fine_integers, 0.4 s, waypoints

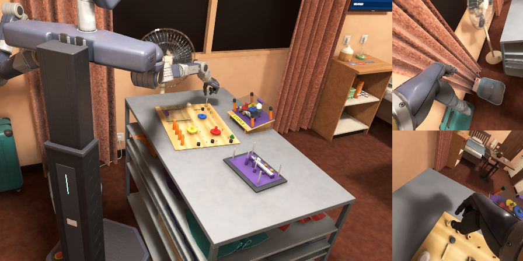R 766 -317 100, 19 17 -97, 68 -74 0, 8, tips 15 30 125, 15 63 125, 6 44 74, -10 40 66, -21 39 59. L 368 496 324, 0 0 -100, -100 0 0, 96, tips 15 12 123, 21 -106 124, 4 -106 125, -13 -107 122, -28 -104 102. Base. Camera -1013 -669 924, 84 19 -52, 28 -96 10
76588,-31652,9992,-28200,-10966,-3643,788,1494,3032,12451,1549,6252,12500,618,4387,7444,-1006,3990,6606,-2140,3924,5938,36767,49554,32435,22187,-22180,2,9600,1504,1203,12307,2109,-10569,12422,399,-10622,12529,-1253,-10689,12155,-2813,-10438,10222,0,0,0

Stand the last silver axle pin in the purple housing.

76774,-31571,9613,-28195,-10954,-3707,821,1503,3009,12454,1532,6302,12505,608,4374,7439,-1016,4015,6561,-2113,3934,5934,36735,49567,32442,22199,-22196,-1,9600,1504,1203,12307,2109,-10569,12422,399,-10622,12529,-1253,-10689,12155,-2813,-10438,10222,-1,-1,0
